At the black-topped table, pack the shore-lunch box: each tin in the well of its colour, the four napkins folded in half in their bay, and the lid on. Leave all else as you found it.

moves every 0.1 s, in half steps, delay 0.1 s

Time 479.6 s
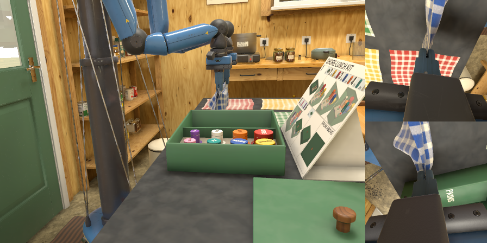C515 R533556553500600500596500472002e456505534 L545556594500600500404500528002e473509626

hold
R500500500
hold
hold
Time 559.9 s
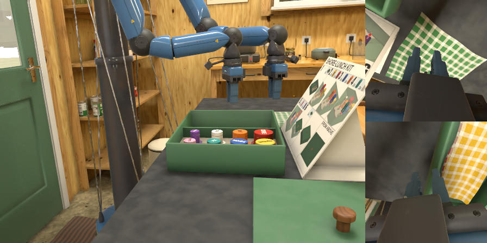C515 R544565536500600500522500402022e462506531 L586565546499600500478500597022e525496594

B499503566
B499503559
B499503550
B500502541
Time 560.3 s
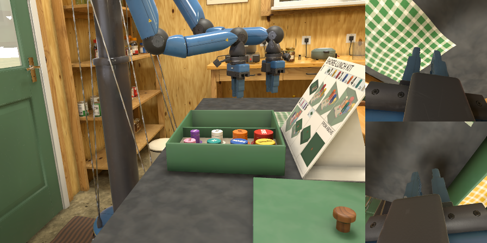C515 R552564558500600500541500409022e474505537 L591564576499600500459500591022e522496611

B500501531
B500501518
B500501507
hold
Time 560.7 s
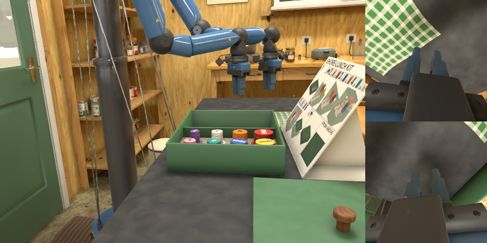C515 R555564567500600500548500412022e479506540 L592564588499600500452500588022e520496619

hold
R506496495500508500524 L503496499500498500524
R513492493500516500500 L505492497500494500500
R519488491500522500500 L509488499500490500500
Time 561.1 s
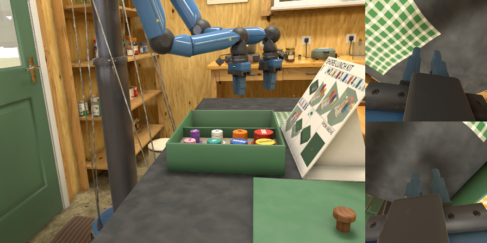C515 R556564566500600500544500410022e479505540 L592564587499600500451500587022e520496619

R523486486500530500500 L511486497500488500500
R526484485500534500500 L512484495500488500500
R526482485500532500500 L510482495500488500500
R526482485500532500500 L510482495500488500500
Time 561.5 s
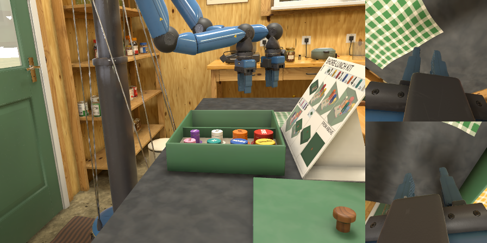C515 R561561564500600500523500403046e483504541 L595561587499600500443500582022e522495619

R526482483500534500500 L512484495500488500500
R526484485500532500500 L511484497500486500500
R525484487500532500500 L511484497500486500500
R526484485500534500500 L512484495500488500500
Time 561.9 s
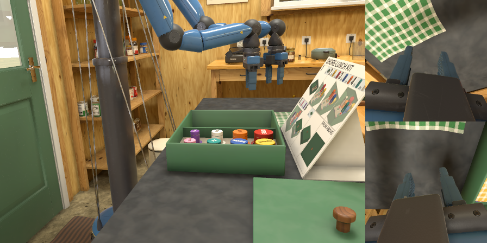C515 R567557560500600500498500400046e488502541 L597557586499600500435500576046e524493618

R526484485500532500500 L510484495500488500500
R526484485500532500500 L510482495500488500500
R526484485498534499500 L512482495500488500500
R526482485498532499500 L512484495500488500500
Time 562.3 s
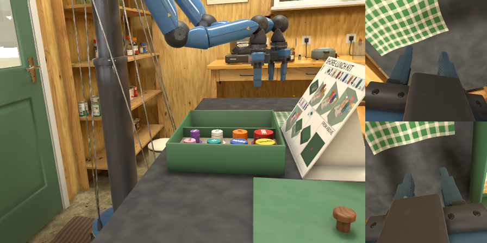C515 R573554557500600500472500404046e494500540 L600553585499600499428500570046e526491617

R526482485500532500500 L512484495500488500500
R526482485500532500500 L512484495500488500500
R526484485500532500500 L511484497500486500500
R526484485500534500500 L509484497500486500500
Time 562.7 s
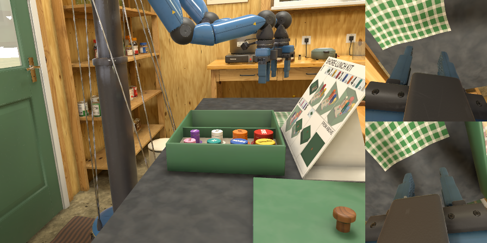C515 R578550553500600500449500414046e499498540 L603550584499600499422500562046e529489616

R526484485500534500500 L512482495501488498500
R526482485500532500500 L512482495501488498500
R526482485500532500500 L512482495500488500500
R526484485500532500500 L510484495500488500500
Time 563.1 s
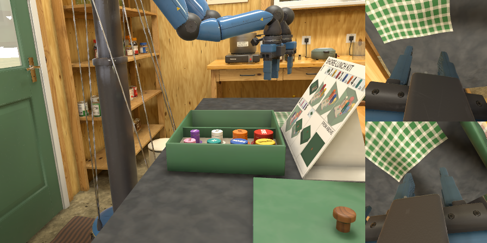C515 R584546550500600500429500430046e505494539 L605546583500600500416500554046e531487615

R526484485500532500500 L512484495500488500500
R526484485500534500500 L512484495502488501500
R526482485501534498500 L511482497500486500500
R526482485501532498500 L510482495500486500500
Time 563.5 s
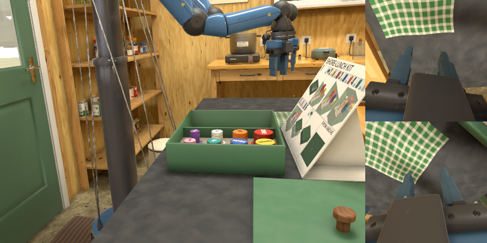C515 R590543547500600500413500451046e510490538 L608543582500600500411500546046e534484613

R526482485500532500500 L510484495500488500500
R526484485500532500500 L512484495500488500500
R526484485498532499500 L512482495500488500500
R526484485498532499500 L512482495500488500500
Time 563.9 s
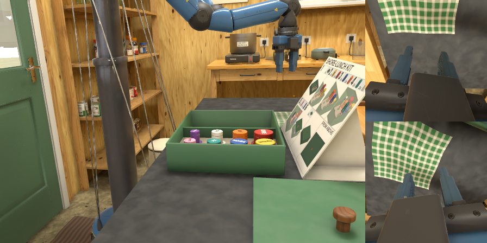C515 R596539543500600500404500474046e515486537 L611539581500600500407500537046e537482612

R526484485500534500500 L509484497500488500500
R526482485500534500500 L511484497500486500500
R526482485500532500500 L512484495500486500500
R525484487500530500500 L510484495500488500500
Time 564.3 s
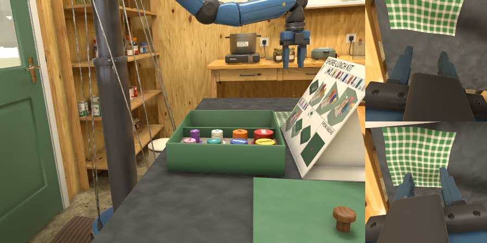C515 R602536540500600500400500499046e521481536 L613536580500600500404500527046e539479611

R523484488500528500500 L509484497500490500500
R518488491500522500500 L507488498500492500500
R511492493500514500500 L504492499
L503496499500498500500
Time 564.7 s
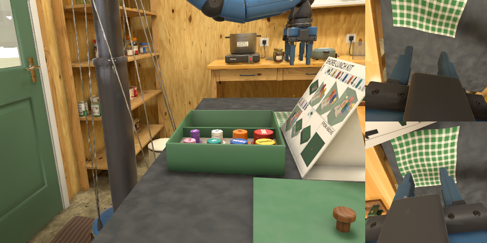C515 R606533538500600500401500517046e526475535 L615533579500600500402500521046e542476610

R501498498501502498500 L500498500
hold
hold
hold
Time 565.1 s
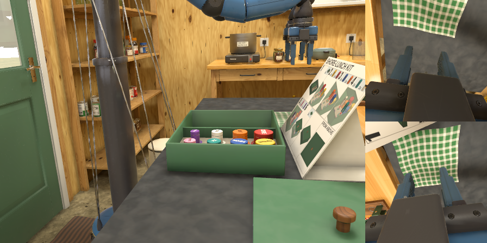C515 R607533537500600500402500520046e527475534 L615533579500600500402500520046e542476610

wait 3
L497498501
hold
hold
L500500500
R499502502 L500502500
R499508502e502508501 L500508500e500510500
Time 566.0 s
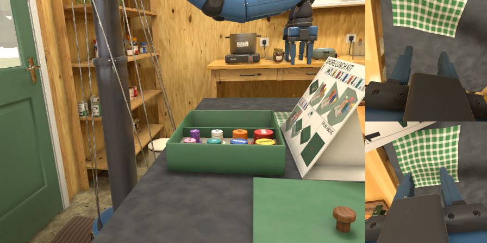C515 R607533537500600500402500520046e526475534 L615533579500600500402500520046e542476610

R500518500e502520501 L500520500e500522500
R498530499e500532500 L500530500e500532500
R500538500e500536500 L500536500e500538500
R500546500e500538500 L500546500e498542499
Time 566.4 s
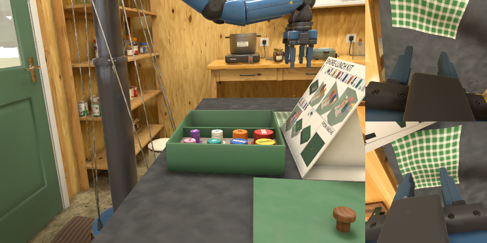C515 R607536537500600500402500520046e526479534 L615536579500600500402500520046e542480610

R500550500e502540501 L500552500e500542500
R498544499e500540500 L500544500e500542500
R500538500e500540500 L500538500e500540500
R500538500e500538500 L500538500e500540500
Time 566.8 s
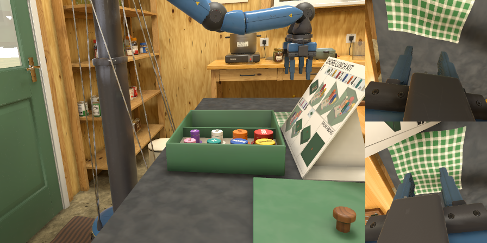C515 R607548537500600500402500520046e527488534 L615548579500600500402500520046e542489610

R500540500e500540500 L498540499e500542500
R500540500e500540500 L500540500e498542499
R500538500e500540500 L500538500e500542500
R500538500e500540500 L500538500e500542500
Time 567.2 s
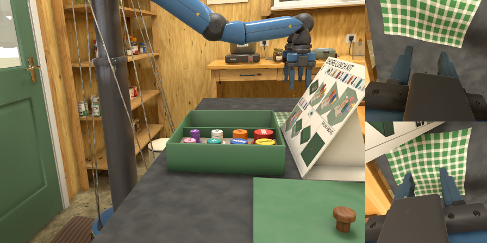C515 R607557537500600500402500520046e527497534 L615557579500600500402500520046e542498610

R498540499e500540500 L500540500e500542500
R498538499e500540500 L500538500e500540500
R500538500e500540500 L500538500e500540500
R500540500e502540501 L498540499e498542499
